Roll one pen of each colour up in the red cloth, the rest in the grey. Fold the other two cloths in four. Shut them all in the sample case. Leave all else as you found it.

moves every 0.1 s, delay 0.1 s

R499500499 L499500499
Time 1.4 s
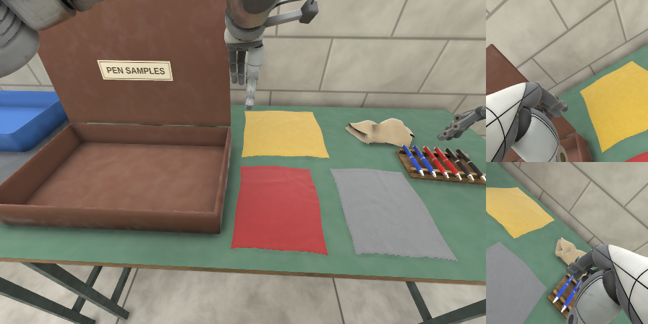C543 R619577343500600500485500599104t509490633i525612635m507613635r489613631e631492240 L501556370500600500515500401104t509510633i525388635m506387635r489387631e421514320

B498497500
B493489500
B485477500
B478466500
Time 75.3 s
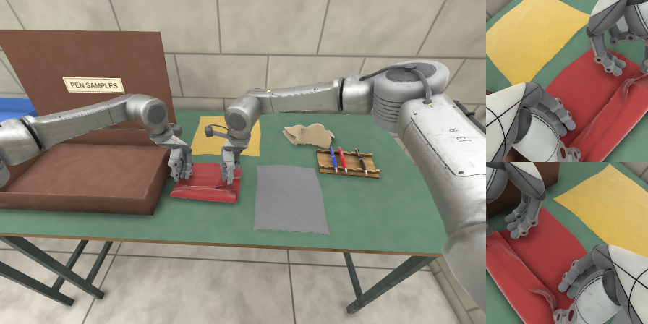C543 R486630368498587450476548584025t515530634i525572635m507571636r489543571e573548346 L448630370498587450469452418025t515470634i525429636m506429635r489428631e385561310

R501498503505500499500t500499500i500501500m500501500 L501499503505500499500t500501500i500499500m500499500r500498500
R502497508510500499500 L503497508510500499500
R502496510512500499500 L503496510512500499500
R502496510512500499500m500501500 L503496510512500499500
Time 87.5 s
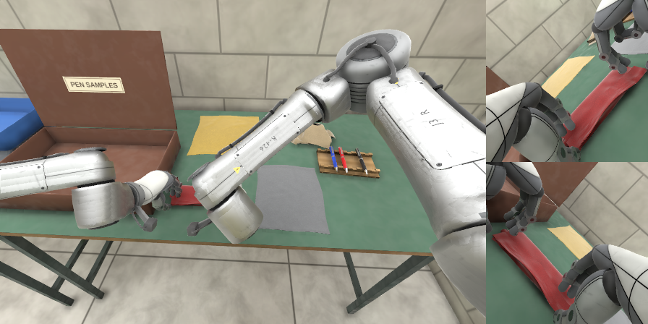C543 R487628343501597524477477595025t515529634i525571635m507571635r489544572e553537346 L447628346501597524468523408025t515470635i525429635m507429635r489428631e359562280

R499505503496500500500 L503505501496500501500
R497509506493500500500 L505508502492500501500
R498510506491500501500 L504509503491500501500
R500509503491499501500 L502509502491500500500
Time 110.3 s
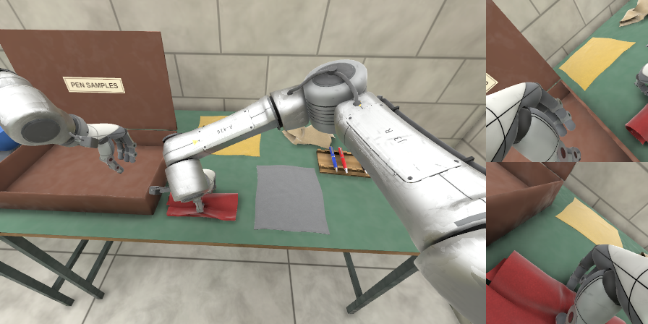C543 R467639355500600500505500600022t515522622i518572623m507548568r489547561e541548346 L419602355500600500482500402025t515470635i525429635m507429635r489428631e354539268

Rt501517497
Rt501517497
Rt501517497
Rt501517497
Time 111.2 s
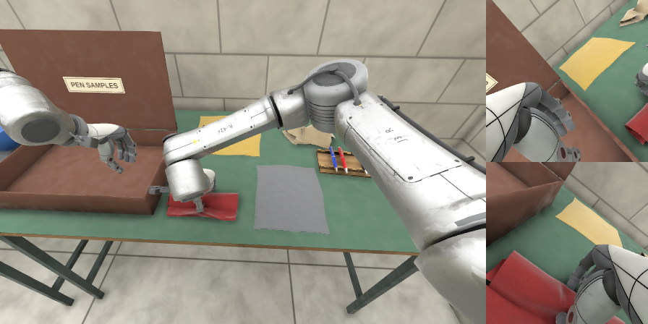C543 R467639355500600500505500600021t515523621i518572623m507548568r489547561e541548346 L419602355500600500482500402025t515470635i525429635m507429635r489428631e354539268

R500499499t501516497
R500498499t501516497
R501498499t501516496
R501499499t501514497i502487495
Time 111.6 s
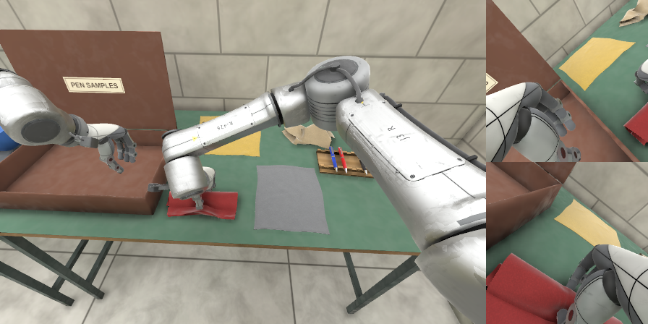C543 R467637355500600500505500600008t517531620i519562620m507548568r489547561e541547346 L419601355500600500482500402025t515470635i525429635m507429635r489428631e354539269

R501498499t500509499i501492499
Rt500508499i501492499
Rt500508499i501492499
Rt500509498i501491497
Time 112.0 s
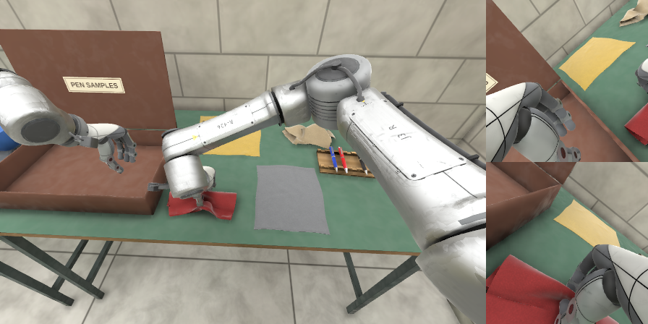C543 R467636355500600500505500600000t518539620i520556620m507548568r489547561e542546346 L419601355500600500482500402025t515470635i525429635m507429635r489428631e354539268

Rt501510497i502490496
Rt501511496i502490495
Rt501512496i502489495
Rt501512496
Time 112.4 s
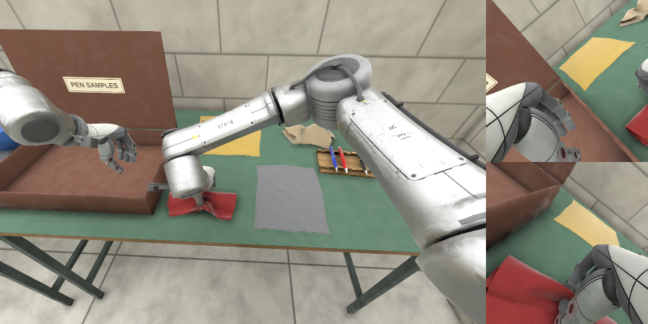C543 R467636355500600500505500600000t518538621i521555621m507548568r489547561e542546346 L419601355500600500482500402025t515470635i525429635m507429635r489428631e354539268

Rt501512496
Rt501513495i501488494
Rt501513495
Rt501514495
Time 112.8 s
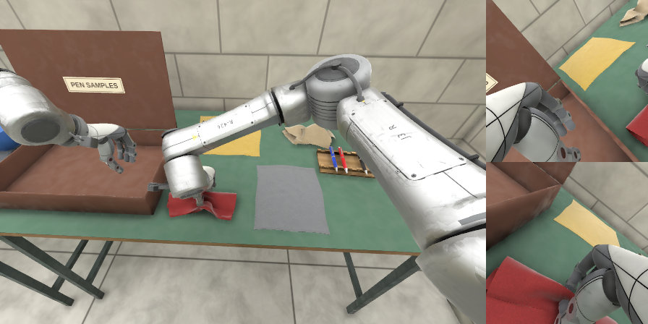C543 R467636355500600500505500600000t518538621i521554622m507548568r489547561e542546346 L419602355500600500482500402025t515470635i525429635m507429635r489428631e354539268

Rt501514495i501488493
Rt501514495
Rt501515495i501487493
Rt501515495
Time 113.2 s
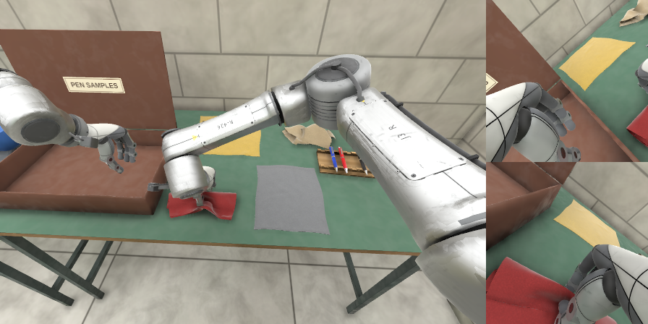C543 R467636355500600500505500600000t518538622i520554622m507548568r489547561e542546346 L419602355500600500482500402025t515470635i525429635m507429635r489428631e354539268

Rt501515494
Rt501516494i502486492
R500500499t501516493
R500498499t501516493
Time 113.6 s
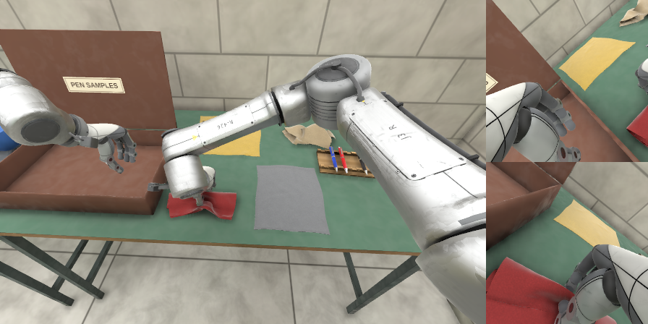C543 R467636355500600500505500600000t518538622i521554623m507548568r489547561e542546346 L419602355500600500482500402025t515470635i525429635m507429635r489428631e354539268

R501496499t502517493
R501495499t502517493
R501494499t502517493
R501494500t502517493
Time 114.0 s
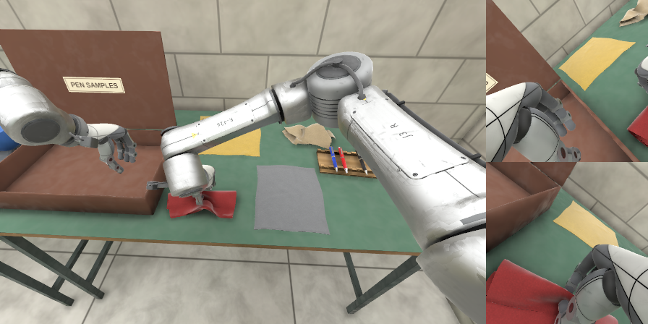C543 R467634355500600500505500600000t518538622i521554623m507548568r489547561e542545346 L419602355500600500482500402025t515470635i525429635m507429635r489428631e354539268

R501493500t502517493
R501493499t502517493
R501493499t502517493i503486491
R501493499t502517493
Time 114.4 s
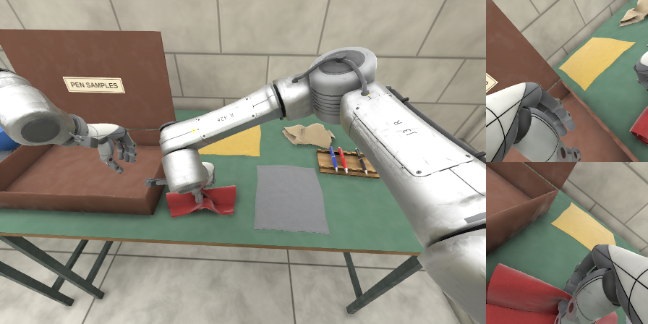C543 R467631355500600500505500600000t518538622i520554623m507548568r489547561e542543346 L419602355500600500482500402025t515470635i525429635m507429635r489428631e354539268

R501495499t502517493i503486491
Rt502517493
Rt502517493
R500500500t502517493
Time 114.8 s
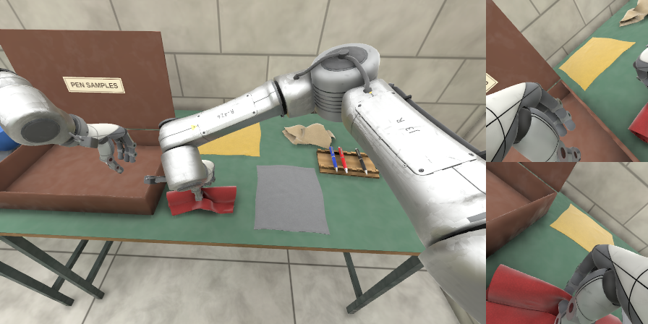C543 R467630355500600500505500600000t518538622i520554623m507548568r489547561e543542346 L419602355500600500482500402025t515470635i525429635m507429635r489428631e354539268

Rt502517493
Rt502517493
R501500499t502517493
Rt502517493
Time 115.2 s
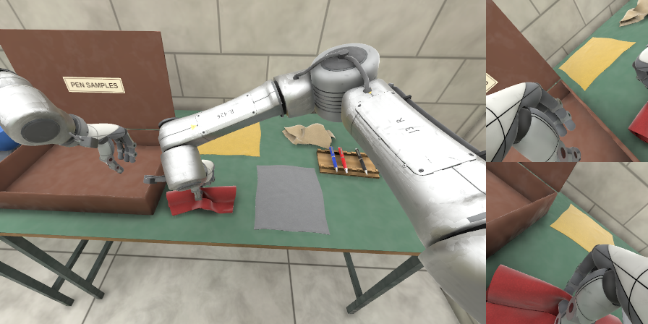C543 R467630355500600500505500600000t518538622i520554623m507548568r489547561e543542346 L419602355500600500482500402025t515470635i525429635m507429635r489428631e354539268

R501499499t502517493
R501497499t502517493
R501495499t502517493
R501495499t502517493
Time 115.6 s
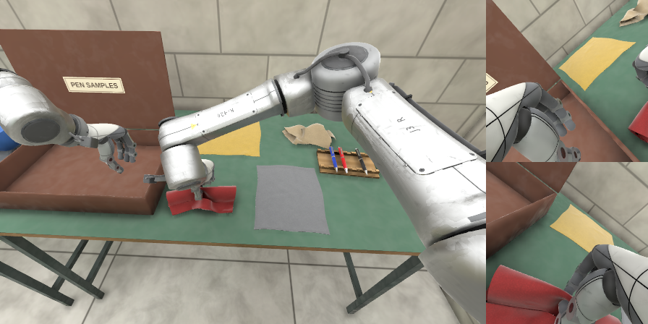C543 R467629355500600500505500600000t518538622i520554623m507548568r489547561e543541346 L419602355500600500482500402025t515470635i525429635m507429635r489428631e354539268

R501494499t502517493
R501494499t502517493
R501493499t502517493
R501494499t502517493
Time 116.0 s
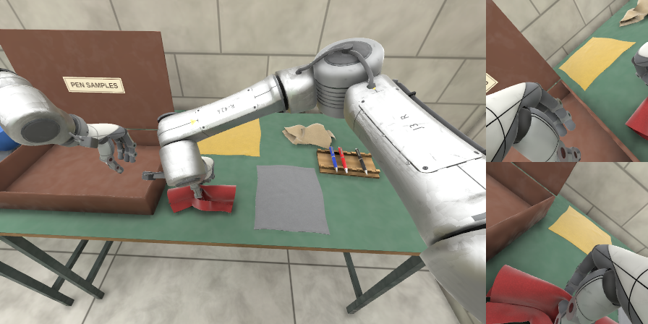C543 R467626355500600500505500600000t518538622i520554623m507548568r489547561e543540346 L419602355500600500482500402025t515470635i525429635m507429635r489428631e354539268

R501495499t502517493
Rt502517493
Rt502517493
Rt502517493
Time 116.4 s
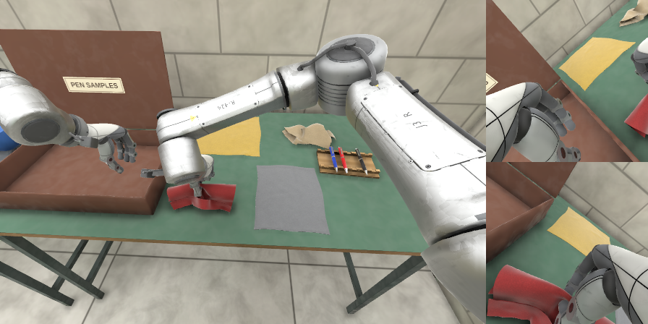C543 R467625355500600500505500600000t518538622i520554623m507548568r489547561e544538346 L419602355500600500482500402025t515470635i525429635m507429635r489428631e354539268

Rt502517493
R501499500t502517493
R501496500t502517493
R501493501t502517493
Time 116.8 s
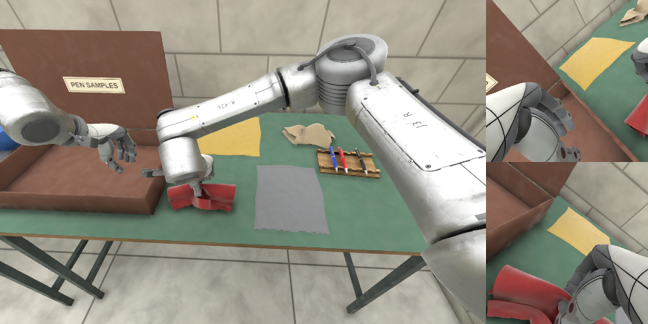C543 R467624355500600500505500600000t518538622i520554623m507548568r489547561e544538346 L419602355500600500482500402025t515470635i525429635m507429635r489428631e354539268

R501491502t502517493
R501490503t502517493
R501490504t502517493
R501490505t502517493
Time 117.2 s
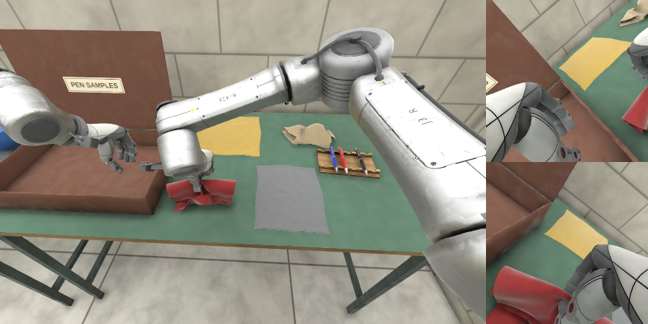C543 R467621357500600500505500600000t518538622i520554623m507548568r489547561e544536345 L419602355500600500482500402025t515470635i525429635m507429635r489428631e354539268

R502489506t502517493
R502489506t502517493
R501491506t502517493
R501493506t502517493
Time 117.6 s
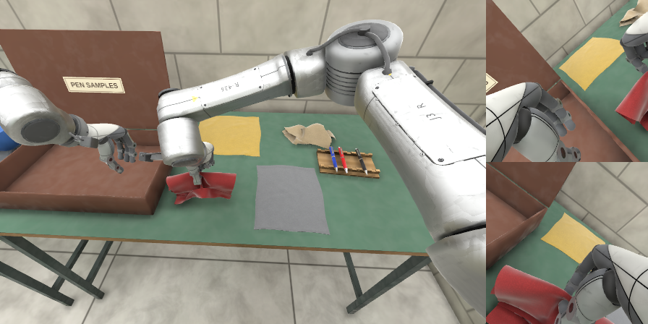C543 R467616359500600500505500600000t518538622i520554623m507548568r489547561e546533345 L419602355500600500482500402025t515470635i525429635m507429635r489428631e354539268

R501494505t502517493
R501496503t502517493
R501498501t502517493
Rt502517493
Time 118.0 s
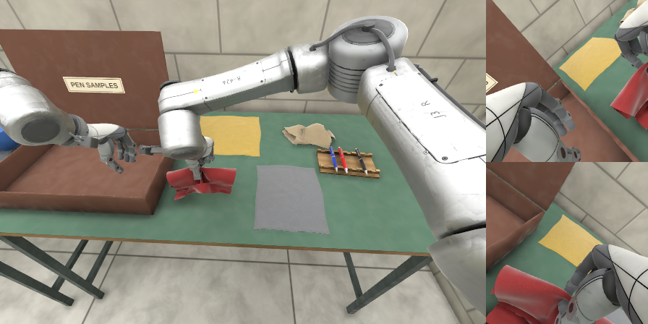C543 R467614361500600500505500600000t518538622i520554623m507548568r489547561e547532345 L419602355500600500482500402025t515470635i525429635m507429635r489428631e354539268

Rt502517493
Rt502517493
Rt502517493
Rt502517493
R502497500t502517493
R504492501t502517493
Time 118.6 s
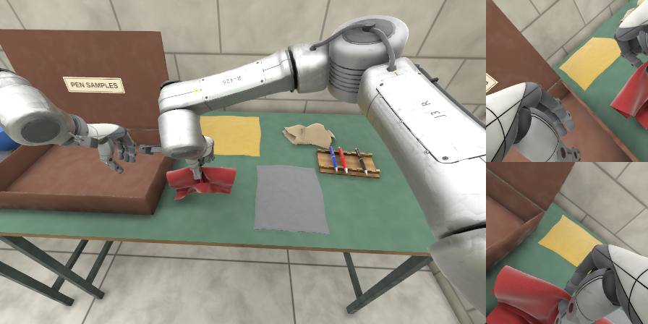C543 R467614362500600500505500600000t518538622i520554623m507548568r489547561e547532345 L419602355500600500482500402025t515470635i525429635m507429635r489428631e354539268

R506486503t502517493
R508481504t502517493
R510478505t502517493
R510478505t502517493
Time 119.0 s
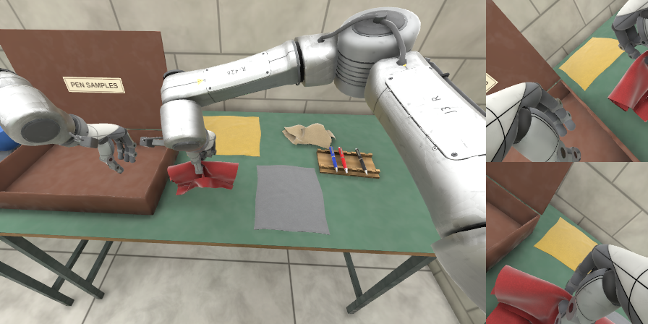C543 R469608363500600500505500600000t518538622i520554623m507548568r489547561e550529345 L419602355500600500482500402025t515470635i525429635m507429635r489428631e354539268

R510478505t502517493
R510478505t502517493
R510479505t502517493
R508481504t502517493
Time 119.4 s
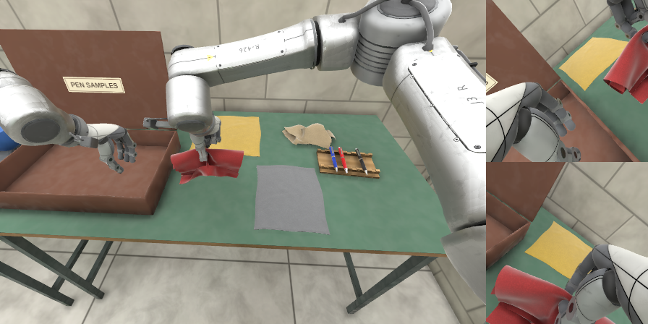C543 R473599366500600500505500600000t518538622i520554623m507548568r489547561e556523344 L419602355500600500482500402025t515470635i525429635m507429635r489428631e354539268

R507485504t502517493
R505489503t502517493
R504493501t502517493
Rt502517493
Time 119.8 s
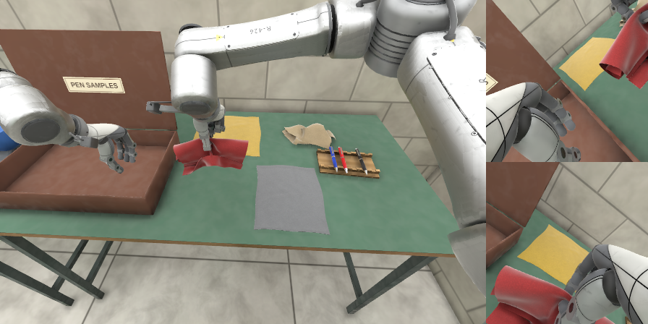C543 R476592368500600500505500600000t518538622i520554623m507548568r489547561e559520343 L419602355500600500482500402025t515470635i525429635m507429635r489428631e354539268

Rt502517493
R500500499t502517493
Rt502517493
Rt502517493
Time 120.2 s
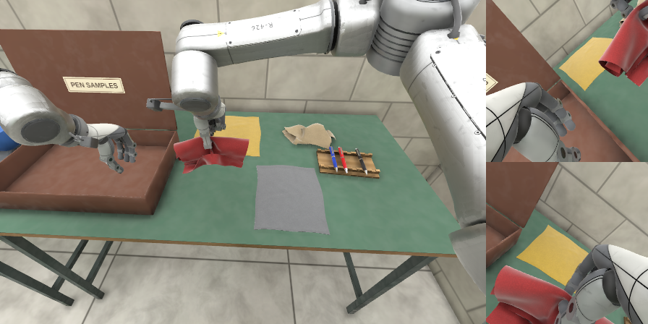C543 R476592368500600500505500600000t518538622i520554623m507548568r489547561e559519342 L419602355500600500482500402025t515470635i525429635m507429635r489428631e354539268

Rt502517493
Rt502517493
Rt502517493 B500500502
Rt502517493 B501502511
Rt502517493 B503505526
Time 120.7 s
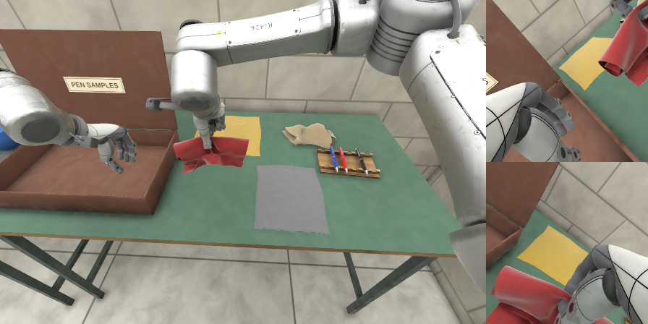C543 R476592368500600500505500600000t518538622i520554623m507548568r489547561e560519342 L419602355500600500482500402025t515470635i525429635m507429635r489428631e354539269

Rt502517493 B504508543
Rt502517493 B505510556
Rt502517493 B506512565
Rt502517493 B506512568
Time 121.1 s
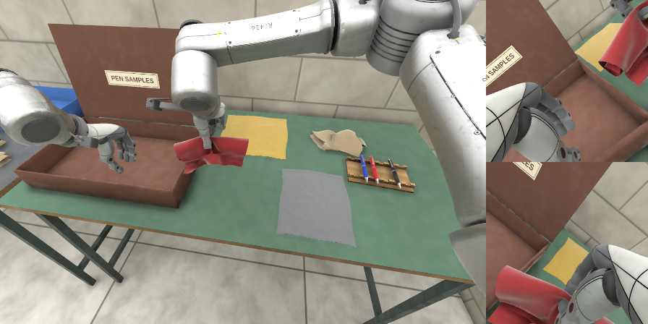C543 R476592368500600500505500600000t518538622i520554623m507548568r489547561e563519341 L419602355500600500482500402025t515470635i525429635m507429635r489428631e356539272

R501500499t502517493 B505511565
Rt502517493 B505510557
Rt502517493 B504508544
Rt502517493 B503505527
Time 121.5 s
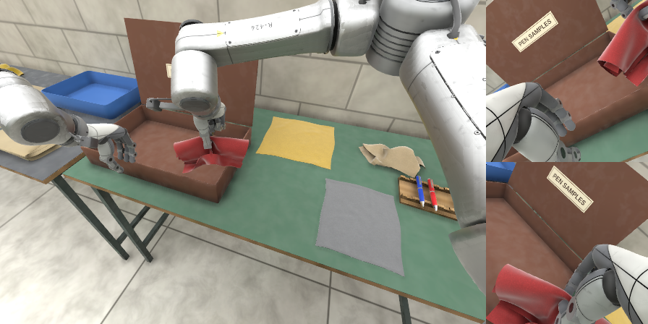C543 R476592368500600500505500600000t518538622i520554623m507548568r489547561e562519341 L419601355500600500482500402025t515470635i525429635m507429635r489428631e356539271

Rt502517493
Rt502517493
Rt502517493
Rt502517493
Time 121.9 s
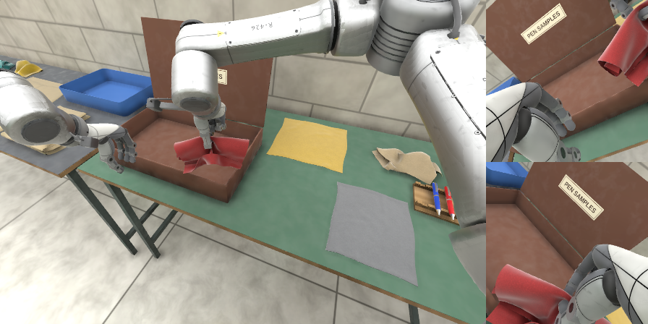C543 R476592368500600500505500600000t518538622i520554623m507548568r489547561e559519342 L419601355500600500482500402025t515470635i525429635m507429635r489428631e354539268

Rt502517493
Rt502517493
Rt502517493
Rt502517493
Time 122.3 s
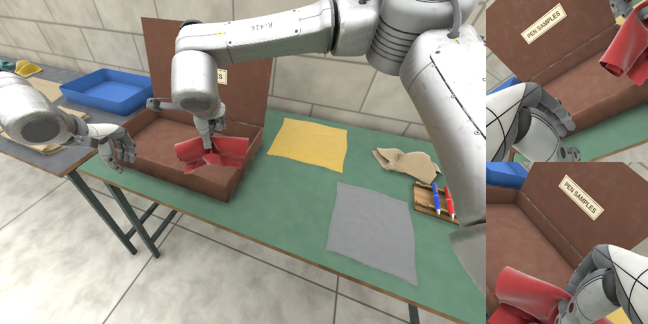C543 R476592368500600500505500600000t518538622i520554623m507548568r489547561e559519342 L419602355500600500482500402025t515470635i525429635m507429635r489428631e354539268

Rt502517493
Rt502517493
Rt502517493
Rt502517493
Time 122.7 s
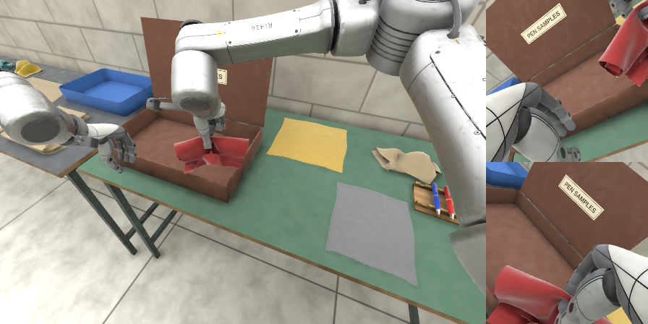C543 R476592368500600500505500600000t518538622i520554623m507548568r489547561e559519342 L419602355500600500482500402025t515470635i525429635m507429635r489428631e354539268

Rt502517493
R500500505500501500500t502517493
R499501513500503500500t502517493
R498502522500505500500t502517493
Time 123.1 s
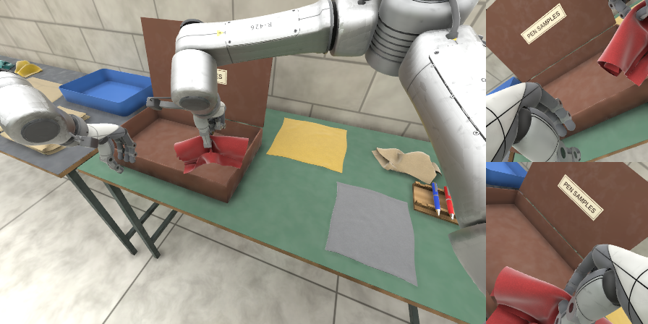C543 R476592370500600500506500600000t518538622i520554623m507548568r489547561e559520343 L419601355500600500482500402025t515470635i525429635m507429635r489428631e354539268

R497503530500506500500t502517493
R497503533500507500500t502517493
R497503533501507500500t502517493
R497502533501507501500t502517493
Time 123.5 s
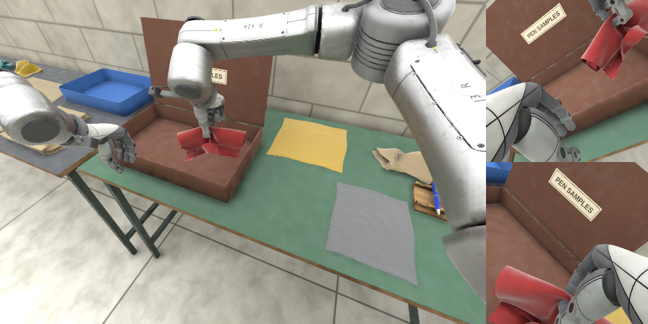C543 R474593382500600499515501599000t518538622i520554623m507548568r489547561e555523343 L419602355500600500482500402025t515470635i525429635m507429635r489428631e354539268

R497502533501507501500t502517493
R498505533501506500500t502517493
R500508533501506500500t502517493
R504512531501505500500t502517493
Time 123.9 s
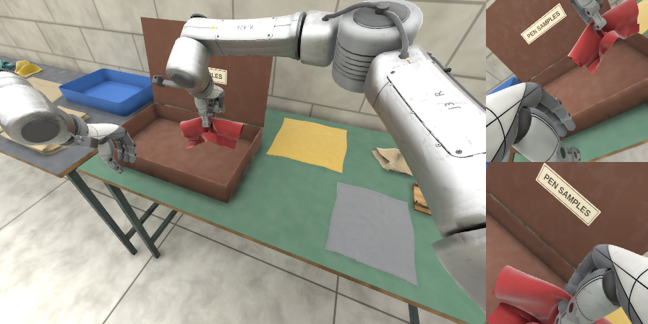C543 R472595397500600499525501597000t518538622i520554623m507548568r489547561e548527344 L419602355500600500482500402025t515470635i525429635m507429635r489428631e354539268

R507515529501504500500t502517493
R509517528502504501500t502517493
R509518527502503501500t502517493
R510519526501503500500t502517493
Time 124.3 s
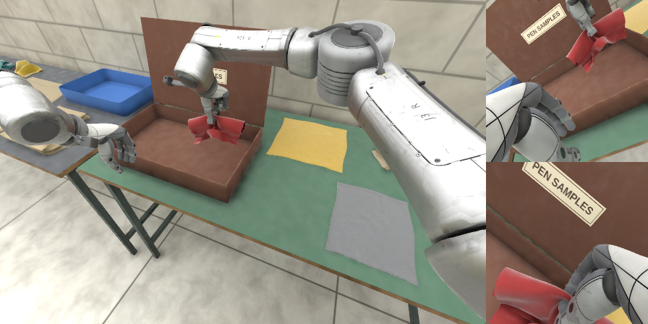C543 R474601409500600500531500595000t518538622i520554623m507548568r489547561e543533345 L419602355500600500482500402025t515470635i525429635m507429635r489428631e354539268

R509521525501503500500t502517493
R507521520501503501500t502517493
R504523511t502517493
R502519504501500500500t502517493
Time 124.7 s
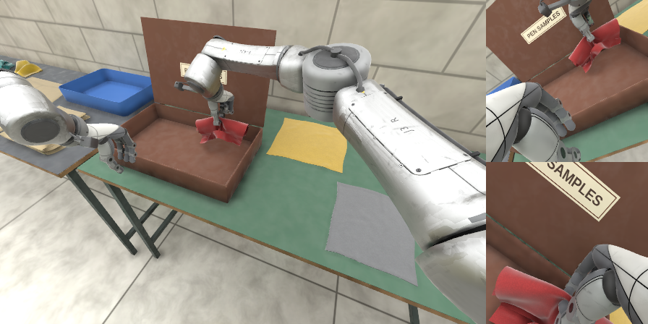C543 R477610419500600499535501594000t518538622i520554623m507548568r489547561e538541345 L419602355500600500482500402025t515470635i525429635m507429635r489428631e355539268

R501515500t502517493
R500511498t502517493
R499511495t502517493
R499511493t502517493
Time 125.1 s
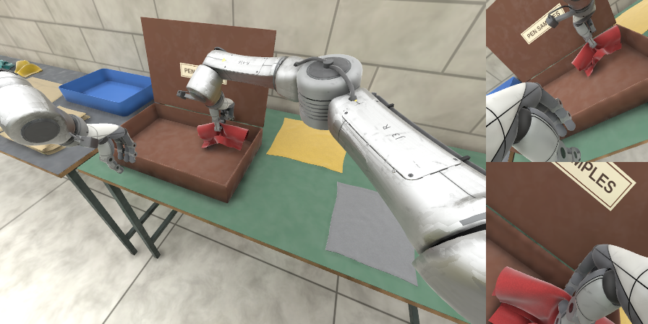C543 R477616420500600500535500594000t518538622i520554623m507548568r489547561e537546345 L419602355500600500482500402025t515470635i525429635m507429635r489428631e354539268

R498510492t502517493
R498509491t502517493
R497508491t502517493
R497507490t502517493
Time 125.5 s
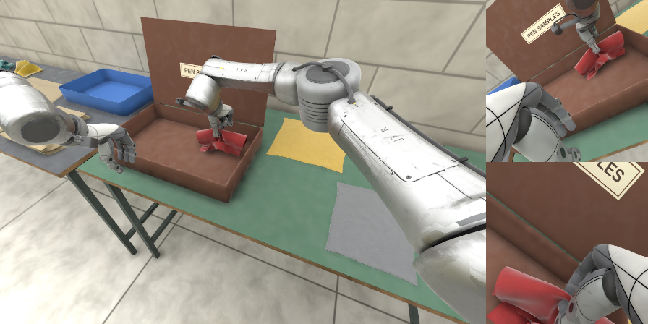C543 R475620416500600500534500594000t518538622i520554623m507548568r489547561e537547345 L419602355500600500482500402025t515470635i525429635m507429635r489428631e354539268

R497507490t502517493
R497507489t502517493
R497506489t502517493
R497505489t502517493
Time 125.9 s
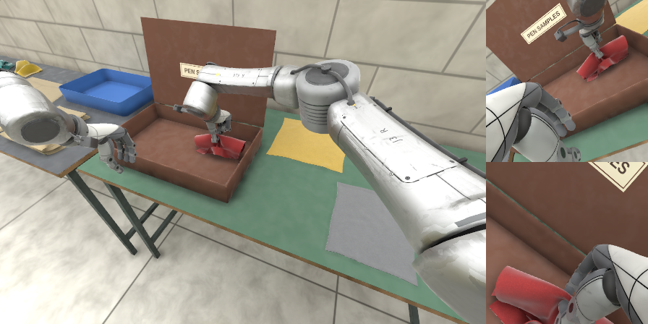C543 R474624412500600500535500594000t518538622i520554623m507548568r489547561e537548345 L419602355500600500482500402025t515470635i525429635m507429635r489428631e354539268

R497505489t502517493
R496505489t502517493
R496504489t502517493
R496503488t502517493
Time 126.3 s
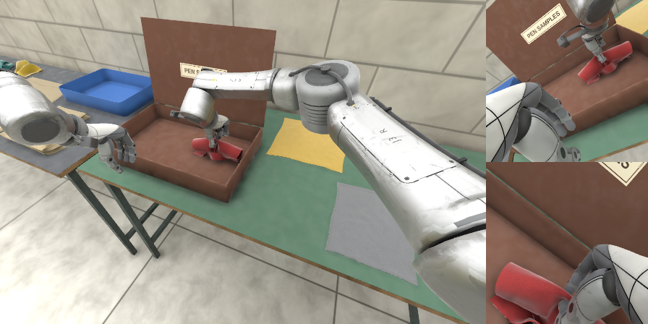C543 R472626408500600500535500594000t518538622i520554623m507548568r489547561e537548345 L419602355500600500482500402025t515470635i525429635m507429635r489428631e354539268

R496502488t502517493
R496502488t502517493
R496503488t502517493
R498503491t502517493
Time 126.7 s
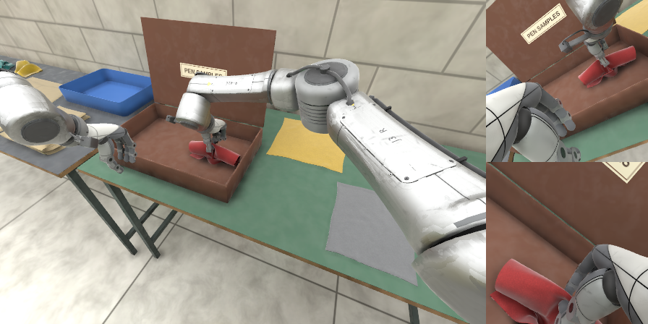C543 R470627403500600500535500594000t518538622i520554623m507548568r489547561e537548345 L419602355500600500482500402025t515470635i525429635m507429635r489428631e354539268

R500501495t502517493
Rt502517493
Rt502517493
Rt502517493
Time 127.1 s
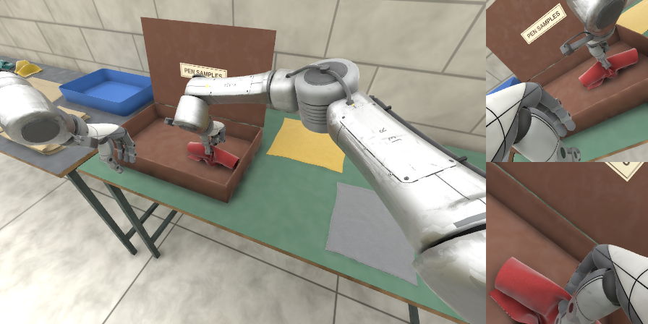C543 R470627402500600500535500594000t518538622i520554623m507548568r489547561e537547345 L419602355500600500482500402025t515470635i525429635m507429635r489428631e354539268

Rt502517493
Rt502517493
Rt502517493
R500500497t502517493
R499501495t502517493
R497502492t502517493
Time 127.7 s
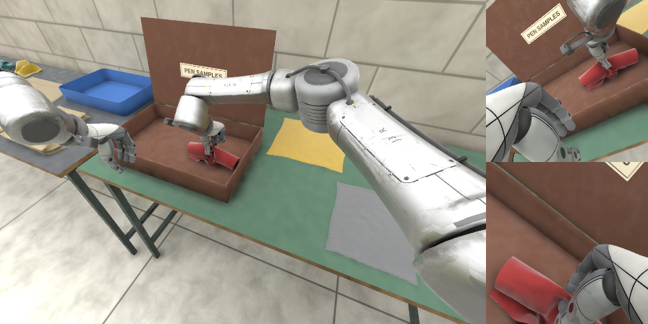C543 R470627401500600500535500594000t518538622i520554623m507548568r489547561e537547345 L419602355500600500482500402025t515470635i525429635m507429635r489428631e354539268

R496502489t502517493
R496502488t502517493
R496501488t502517493
R496501488t502517493
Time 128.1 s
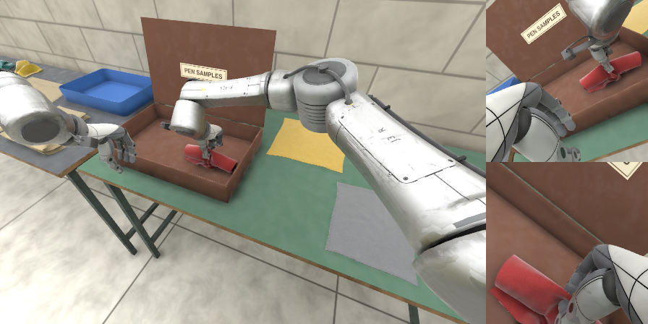C543 R468628397500600500535500594000t518538622i520554623m507548568r489547561e536547345 L419602355500600500482500402025t515470635i525429635m507429635r489428631e354539268

R496500487t502517493
R496500487t502517493
R496500488t502517493
R496501488t502517493
